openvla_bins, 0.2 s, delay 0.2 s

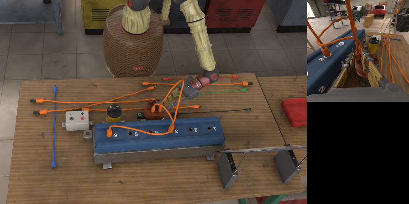R 49 18 1628, -84 54 -10, -52 -71 48, 23. Base. Camera 2262, 11 -61 -78

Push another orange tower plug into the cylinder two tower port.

136 122 129 129 129 127 45 128 128 128
